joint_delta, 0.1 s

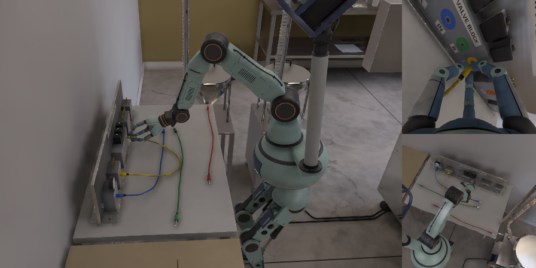R joints 14 41 114 -21 -45 69, 629 -101 911, 88 3 -48, 27 -86 44, 15, tips 0 -13 149, 11 6 147, -18 11 149. Torso joints 282. Base. Camera 437 1266 1856, -7 -82 -57, -100 7 2

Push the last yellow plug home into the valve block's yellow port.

R503542523537361464521t500485497i508504500m491504497 B500500500
